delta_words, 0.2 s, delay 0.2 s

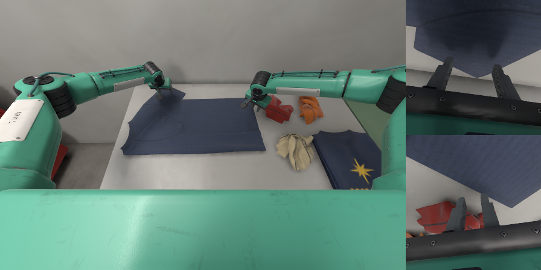R 278 591 535, 22 95 23, -73 0 68, 24. L -220 606 683, 4 90 44, -100 2 4, 64. Base. Head 0 58. Camera 1453, 0 85 53, 100 0 0

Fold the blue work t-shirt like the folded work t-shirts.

R left 9 down 2 away 26 tipnear 3 ccw 11 tipleft 2 open 8 L right 4 down 1 away 21 tipaway 3 cw 4 close 6
